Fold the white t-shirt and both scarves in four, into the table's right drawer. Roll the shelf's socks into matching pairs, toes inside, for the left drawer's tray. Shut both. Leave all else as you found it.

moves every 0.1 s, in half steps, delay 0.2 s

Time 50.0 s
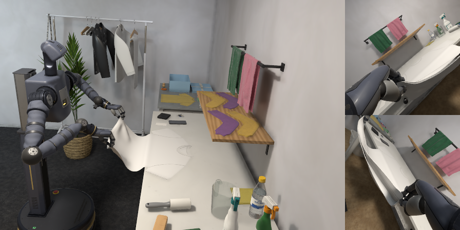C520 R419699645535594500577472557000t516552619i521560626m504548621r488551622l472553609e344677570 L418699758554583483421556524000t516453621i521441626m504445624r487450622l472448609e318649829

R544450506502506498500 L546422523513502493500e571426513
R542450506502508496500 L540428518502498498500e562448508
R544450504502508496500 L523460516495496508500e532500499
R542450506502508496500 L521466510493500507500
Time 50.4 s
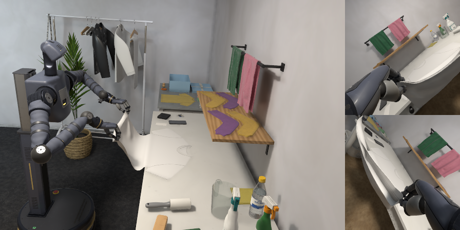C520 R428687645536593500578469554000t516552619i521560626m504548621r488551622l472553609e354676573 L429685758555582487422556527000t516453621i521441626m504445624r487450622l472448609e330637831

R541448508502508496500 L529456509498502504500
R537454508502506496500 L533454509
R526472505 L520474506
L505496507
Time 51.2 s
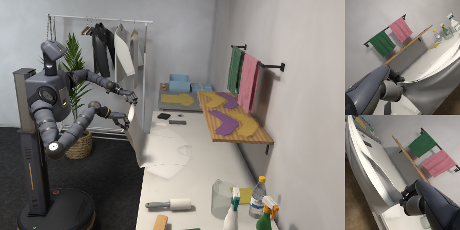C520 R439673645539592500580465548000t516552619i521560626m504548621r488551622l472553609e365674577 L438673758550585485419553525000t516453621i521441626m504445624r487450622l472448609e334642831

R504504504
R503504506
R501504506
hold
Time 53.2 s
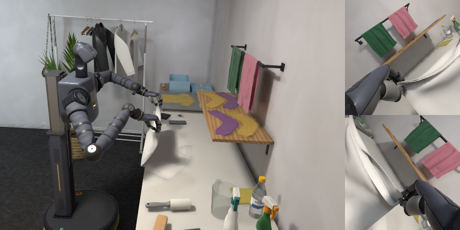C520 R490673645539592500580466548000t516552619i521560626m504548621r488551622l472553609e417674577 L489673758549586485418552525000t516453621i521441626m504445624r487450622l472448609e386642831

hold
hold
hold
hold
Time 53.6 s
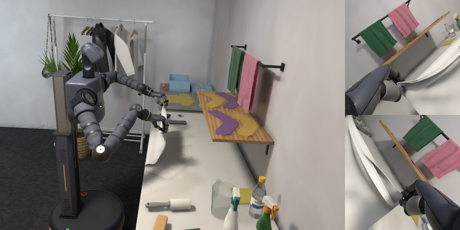C520 R495673645539592500580466548000t516552619i521560626m504548621r488551622l472553609e421674577 L494673758550585484418552525000t516453621i521441626m504445624r487450622l472448609e390642831

hold
hold
hold
R497500506
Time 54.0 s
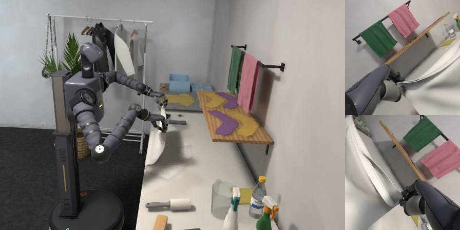C520 R495673645539592500580466548000t516552619i521560626m504548621r488551622l472553609e421674577 L494673758550585485418552525000t516453621i521441626m504445624r487450622l472448609e389642831

hold
R501502506500500500500
hold
R502502504
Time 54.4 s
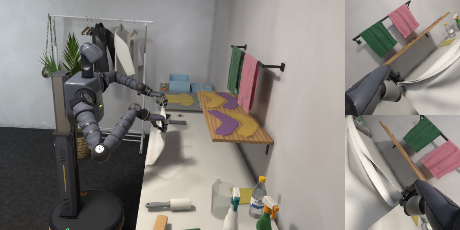C520 R494673645540592500580465548000t516552619i521560626m504548621r488551622l472553609e421674577 L494673758550585485419552525000t516453621i521441626m504445624r487450622l472448609e389642831

hold
hold
hold
hold
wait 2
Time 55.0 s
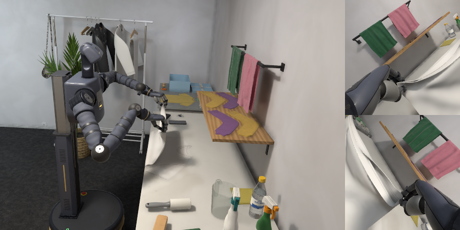C520 R495673645540592500580465549000t516552619i521560626m504548621r488551622l472553609e421674577 L494673758550585485419552525000t516453621i521441626m504445624r487450622l472448609e389642831

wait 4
R524512504499502510500 L523514508501496510500
R548522505500504520500 L548522507504494522500
R560530506502504524500 L558530502507496529500
R558534506502504524500t505529480 L556534501507494529500
R552532503502504522500 L552532501507494529500
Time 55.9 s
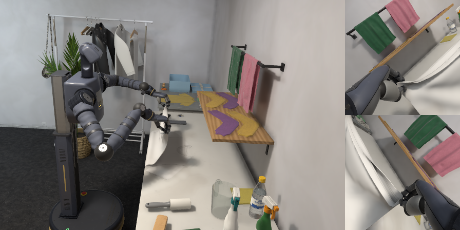C520 R502676645529596499585475547000t516552619i521560626m504548621r488551622l472553609e427673581 L502677759539592489412540524000t516453621i521441626m504445624r487450622l472448609e399653827

R550532503500502522500 L548532503507494529500
R550536505500502522500 L550536503507494529500
R550540505500504522500 L552542505507494529500
R550544503500504522500 L550544505505494527500
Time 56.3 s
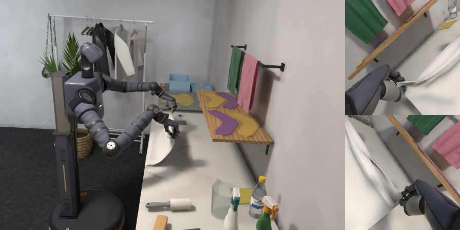C520 R512683645512599500589489545000t516552619i521560626m504548621r488551622l472553609e435672588 L512683758519598495404519521000t516453621i521441626m504445624r487450622l472448609e416662818

R548544503500504520500 L548546503504492524500
R546548502500504518500 L546550504504492522500i498529486m501512494
R546552504500504518500 L548554505504494520500
R546554504498504520500 L548558505504494520500
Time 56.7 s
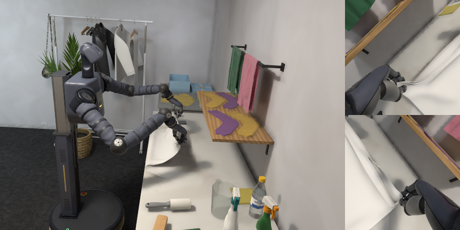C520 R522693645496600500591504542000t516553619i521560626m504548621r488551622l472553609e442671596 L522692758500600499401500517000t517453621i521441626m504445625r487450622l472448609e430665808

R544558504498502520500 L546560504504494522500
R540556502500502518500 L540558504504494522500
R536554501500504518500 L536556501504494520500
R530552503499504514500 L534552503502494516500
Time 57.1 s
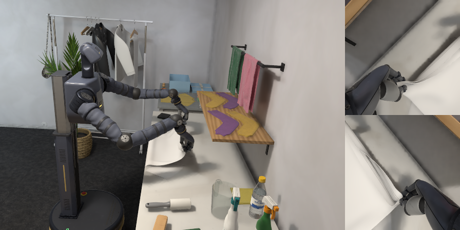C520 R531704645481598500590517541000t516553619i521561626m504548621r488551622l472553609e449669606 L531704758483599501402483512000t517453621i522441626m505445625r487450622l472448609e441665796

R528548503499502512500 L530550503503498514500
R524546502499500510500 L524548504501500510500
R522544504499500508500 L522548502501500508500
R518546502499500508500 L520548504501500508500
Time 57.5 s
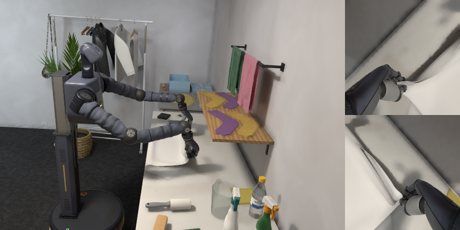C520 R537714645471596500588527539000t516553619i521561626m504548621r488551622l472553609e455665616 L537714758472596502405472510000t517452621i522441627m505445625r487450622l472448609e449664784

R514542501499500508500 L518542502501500508500
R508526503 L512526503
L506512503
hold
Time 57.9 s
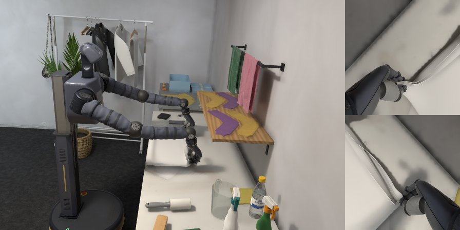C520 R540722645466594500586531540000t516553619i521561626m504548621r488551622l472553609e459660626 L539722758467594503406466510000t517452621i522441627m505445625r487450622l472448609e454662774

hold
hold
hold
R498502500 L504504504
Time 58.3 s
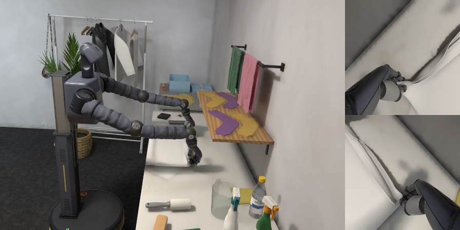C520 R540722645466594500587531540000t516553619i521561626m504548621r488551622l472553609e459660626 L539722758467594503406467510000t517452621i522441627m505445625r487450622l472448609e454662774

R496500500 L506504503
R496500500
hold
R498502502 L502504502
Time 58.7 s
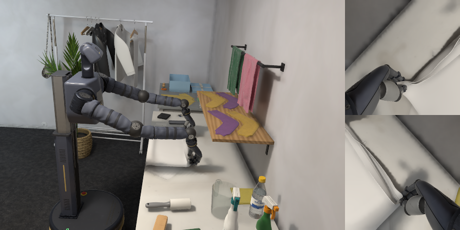C520 R540722644466594500587531539000t516553619i521561626m504548621r488551622l472553609e458661626 L540722758467594503406467509000t517452621i522441627m505445625r487450622l472448609e455662774

hold
hold
hold
hold
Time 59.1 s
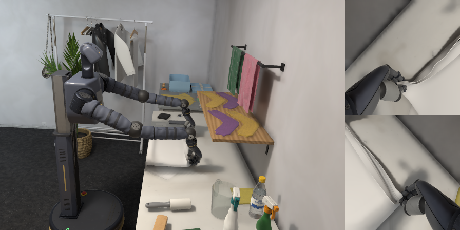C520 R540722644466594500587531539000t516553619i521561626m504548621r488551622l472553609e458661625 L540722758467594503406467509000t517452621i522441627m505445625r487450622l472448609e455662774

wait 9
L502504502500500502500
hold
hold
hold
hold
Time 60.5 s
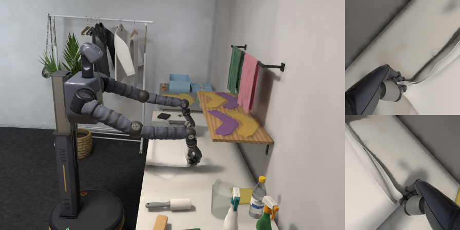C520 R540722644466594500587531539000t516553619i521561626m504548621r488551622l472553609e458661625 L540722758466594503406466509000t517452621i522441627m505445625r487450622l472448609e455662773

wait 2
R502510502498500498500 L506510503500500498500
R504516502498500496500 L508518503499500494500
R504520502499500494500 L508524503499500494500
R504518502501500494500t505527482 L510522503499500494500t504467478
R504512502501502494500t503518489i499477491m500499500r500501500l500501500 L510512501499500494500t502476486i497523490m499509496r500498500l500498500
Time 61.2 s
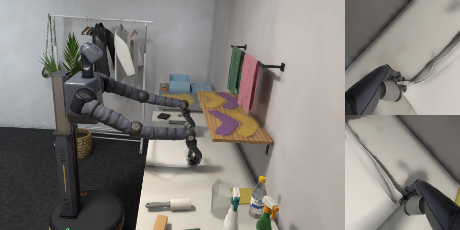C520 R541725644469595499587529539000t516553619i521561626m504548621r488551622l472553609e458662626 L541725758469595503405469509000t517452621i522441627m505445625r487450622l472448609e454663774

R504506502498504496500t501498500i499489496m500506503r500506500l500506500 L508506501501500494500t499496498i498510496m499502499r500493500l500494500
R504502502498504496500t499483505i497498499m500511504r500508500l500507500 L508504503500500496500t497511503i498501499m499497500r500492500l500491500
R504500504498504496500t499479506i494501500m500510504l500507500 L508504505498500496500t496514504m500496500r500492500l501493500
R504500502498506496500t500473507i496504500m500512504r500506500l500507500 L510500503498500496500t497518504i498498499m500493500r500493500l500493500
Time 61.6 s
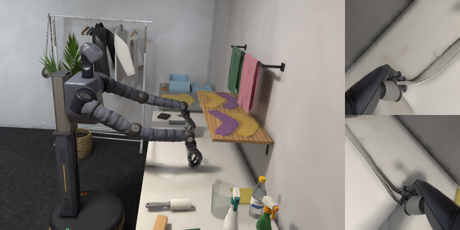C520 R542726645472596500589526538000t515553619i524559626m504550622r488556622l472558609e457663625 L542726758473596503404473509000t517454621i522440626m504444625r487445622l472443609e454664774

R504500504499504494500i498501499m500506501l500504500 L508502503498500496500t499511501m500496500r500496500l500496500
R504500504499504494500t500492500i499505499m500506500r500505500l500505500 L508502501498500496500t500506500i500494500m500495500r500494500l500494500
R504500504498504496500t500500499i501503500m500503500r500503500 L508504503500500496500t501501499i500497500m500498500r500497500l500497500
R504500502498504496500t500499499i501505500m500505500r500505500l500505500 L508502503500500496500t501503500i500495500m500495500r500495500l500495500
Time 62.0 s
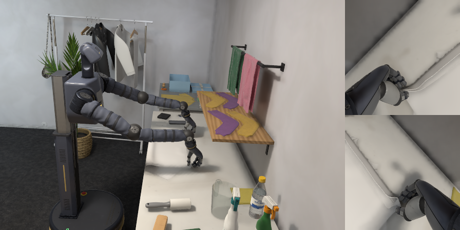C520 R543726645476597500591522534020t515527625i520562625m504562625r488562622l472564609e456665624 L543726758476597502403476509017t514470625i521438625m504438625r487438622l472436609e453665775

R504502504500504496500i501504500m500504500r500504500l500504500 L508502503498500496500
R504502502500504496500t500496500i500505500m500505500r500505500l500505500 L508502505498500496500t500505500i500495500m500495500r500495500l500494500
R506500503498506496500m500504500r500504500l500504500 L510502503501500494500l500496500
R516500504499506490500t500495500i500505500m500505500r500505500l500505500 L520502502499500490500t500505500i500495500m500495500r500495500l500495500
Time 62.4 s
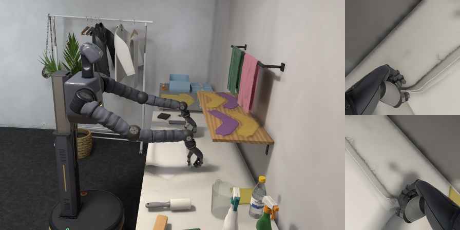C520 R545726645479598500593520531026t515526624i521567625m504567625r488568622l472570609e456666623 L545726758480598501403480509025t515473624i521433625m504433625r487433622l472431609e453665775

R526498505499508486500 L530502503497500486500t500503500m500497500
R530498503500510484500t500495500i500505500m500505500r500505500l500504500 L534502503498500484500t500505500i500495500m500495500r500495500l500495500
R532498503498508482500t500496500l500504500 L536500503500500482500m500497500l500497500
R530500503498508482500t500495500i500504500m500504500r500505500l500505500 L536500503500502482500t500505500i500495500m500495500r500495500l500495500
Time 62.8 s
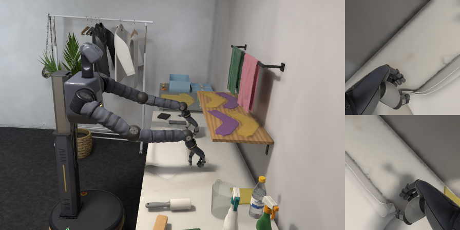C520 R550725645488599500596511525036t515522624i521572625m504572625r488573622l472575609e456666624 L550725758489599500401489509035t515478624i521428625m504428625r487428622l472426609e453665774

R528494505500508482500i500504500m500503500 L534498503498502482500i500497500m500497500l500497500
R516476504502506484500t500495500i500505500m500505500r500504500l500504500 L522480502498500484500t500505500i500495500m500495500r500495500l500495500
R504458502501502486500r500503500 L508458503497500486500i500497500m500497500r500497500e487502533
R496448502501500486500t500495500i500504500m500505500r500505500l500504500 L498448504499500488500t500505500i500495500m500495500r500495500l500495500
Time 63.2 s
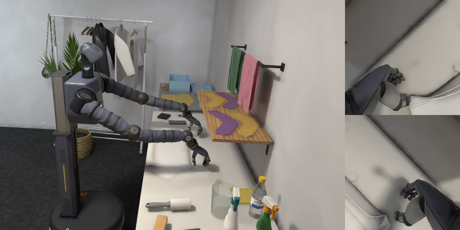C520 R556723645501600500598499520046t515517624i521577625m504577625r488578622l472580609e455667624 L557723758502600500401502510045t515483624i521423625m504423625r487423622l472421609e453666774

R494448503503500488500l500503500e482506440 L496452504499500488500
R496470502503500492500 L500472502
R500492502 L502494502
R500504504
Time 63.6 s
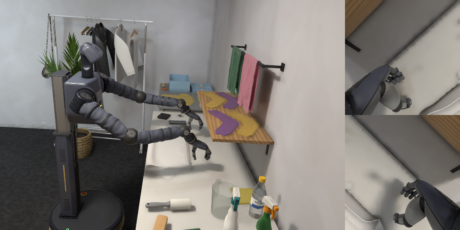C520 R556712645510599502597489520054t514512624i521581625m504582625r487582622l472584609e453669616 L556713758511599499401511510054t514487624i521419625m504418625r487418622l472416609e449666783

hold
hold
hold
hold
